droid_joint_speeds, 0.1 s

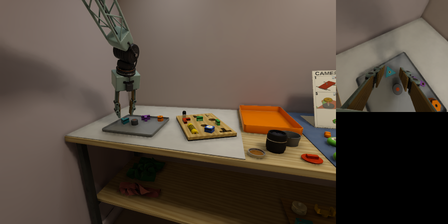R joints -11 62 65 26 36 -58, 1099 292 70, 26 31 -91, 77 -64 0, 57. Torso joints 144. Base. Camera 323 -232 327, 91 31 -29, 32 -95 -4

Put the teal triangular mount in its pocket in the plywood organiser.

[0.00, 0.07, -0.01, 0.04, -0.06, -0.04, 0.67, 0.000, 0.000, 0.000, 0.00]
